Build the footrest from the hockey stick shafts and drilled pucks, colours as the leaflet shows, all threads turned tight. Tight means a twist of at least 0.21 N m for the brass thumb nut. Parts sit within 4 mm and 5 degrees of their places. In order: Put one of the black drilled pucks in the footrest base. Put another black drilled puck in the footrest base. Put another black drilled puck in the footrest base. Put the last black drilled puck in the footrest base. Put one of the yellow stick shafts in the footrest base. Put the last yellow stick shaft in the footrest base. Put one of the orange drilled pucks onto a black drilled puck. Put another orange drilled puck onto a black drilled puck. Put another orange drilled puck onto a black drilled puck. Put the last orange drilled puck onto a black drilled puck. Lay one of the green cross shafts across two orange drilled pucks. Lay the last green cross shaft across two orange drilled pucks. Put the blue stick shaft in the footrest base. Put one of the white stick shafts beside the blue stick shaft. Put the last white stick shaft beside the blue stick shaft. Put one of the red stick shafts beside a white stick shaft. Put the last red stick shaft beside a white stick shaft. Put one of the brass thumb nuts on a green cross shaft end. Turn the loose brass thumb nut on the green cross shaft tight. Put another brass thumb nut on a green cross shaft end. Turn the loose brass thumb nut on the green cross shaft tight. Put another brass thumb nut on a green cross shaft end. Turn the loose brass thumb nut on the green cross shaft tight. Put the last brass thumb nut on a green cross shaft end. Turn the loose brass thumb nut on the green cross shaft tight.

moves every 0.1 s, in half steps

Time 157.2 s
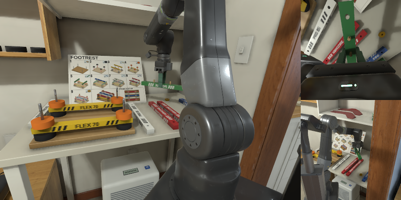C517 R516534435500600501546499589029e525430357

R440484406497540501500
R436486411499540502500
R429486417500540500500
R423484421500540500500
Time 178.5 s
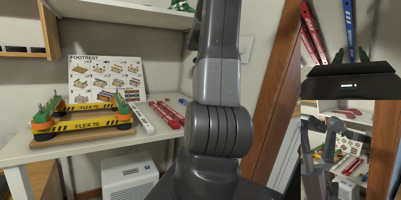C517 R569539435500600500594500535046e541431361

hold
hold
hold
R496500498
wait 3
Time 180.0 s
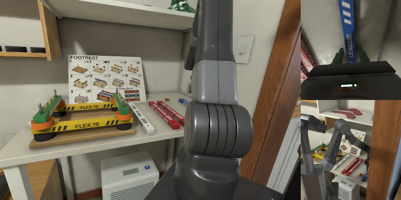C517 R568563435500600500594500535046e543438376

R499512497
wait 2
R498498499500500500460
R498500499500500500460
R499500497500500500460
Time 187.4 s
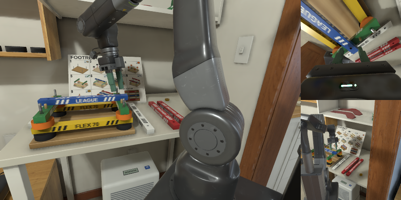C517 R470531397521597490540501592046e512429342

R572494525490562483500
R568498523487562484500
R561508520485560485500
R552524516484560487500
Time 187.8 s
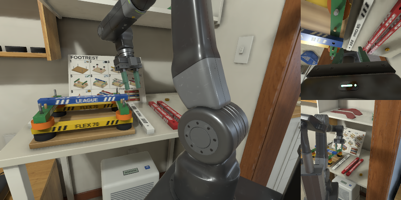C517 R485531403523593470578501563046e512431351

R537530510487552490500
R522530505490538493500
R511522500493522495500
R505510498496510498500
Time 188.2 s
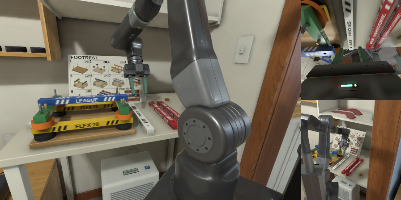C517 R490537405517588456593500536046e511434359

hold
R501500498
hold
hold
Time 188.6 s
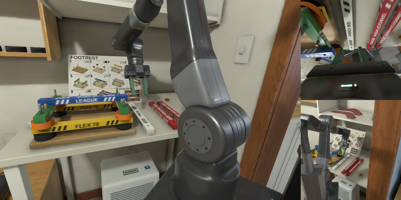C517 R490538405517588456594500535046e511434360

hold
hold
hold
R500498496
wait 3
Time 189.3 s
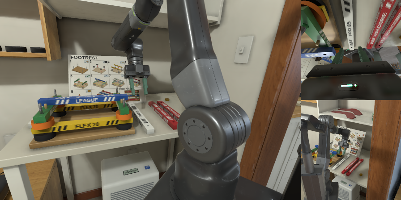C517 R490538404517588456594500535046e511434359

R501524498
R501554498
R501574498
R501578498
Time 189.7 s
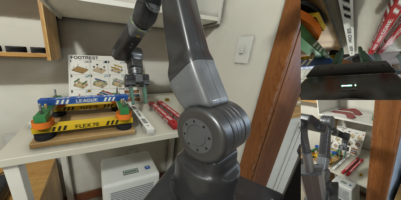C517 R490550404517588455593500535046e507437364

R501574498
R501564498
R501546498
R501528498
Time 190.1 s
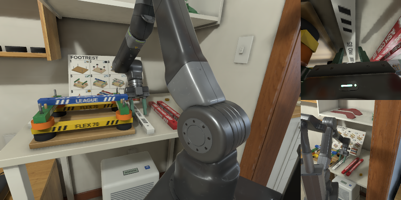C517 R490563404517588455594500535046e502442372

R501512498
hold
hold
R502498496502500501460
R502500496502500501460
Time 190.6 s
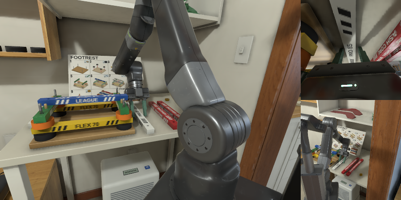C517 R490564404516588456594500535046e502442372

R501500498500500500460
hold
R501498498
R502498496500500500470
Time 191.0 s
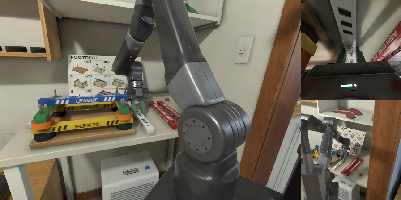C517 R490564404516588456594500535029e502442372

R501494498
R501480498
R498458499
R490430502500492500500
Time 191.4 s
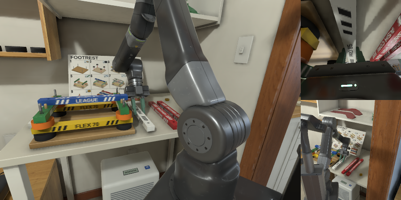C517 R490559404516588456594500535029e503441370

R482408505500484500500
R477398507500482500500
R475398507500480500500
R466406509500470500500
